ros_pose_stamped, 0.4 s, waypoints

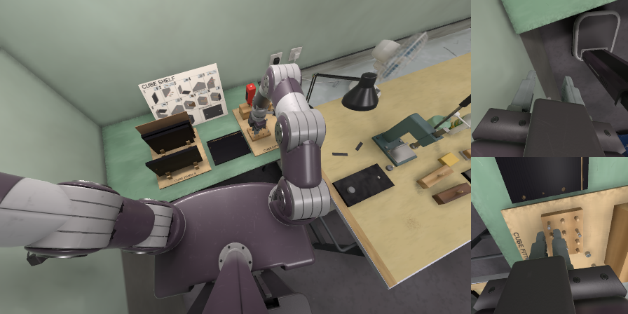R 500 -213 906, 1 0 -100, 98 21 1, 14. L 124 434 1124, -1 0 -100, -26 -96 0, 45. Base. Camera 1 -10 1713, 41 -8 -91, -18 -98 0
right_pose: {position: {x: 0.5000, y: -0.2131, z: 0.9062}, orientation: {x: 0.628, y: 0.778, z: 0.003, w: 0.003}}
right_gripper: {position: 0.0142}
left_pose: {position: {x: 0.1237, y: 0.4344, z: 1.1243}, orientation: {x: -0.991, y: 0.133, z: 0.003, w: 0.002}}
left_gripper: {position: 0.0455}
base: {forward: 0.0000, left: 0.0000, turn_left: 0.000}

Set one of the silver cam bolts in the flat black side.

right_pose: {position: {x: 0.4992, y: -0.2124, z: 0.8539}, orientation: {x: 0.628, y: 0.778, z: 0.003, w: 0.003}}
right_gripper: {position: 0.0144}
left_pose: {position: {x: 0.1237, y: 0.4342, z: 1.1244}, orientation: {x: -0.991, y: 0.134, z: 0.004, w: 0.002}}
base: {forward: -0.0001, left: -0.0001, turn_left: 0.000}
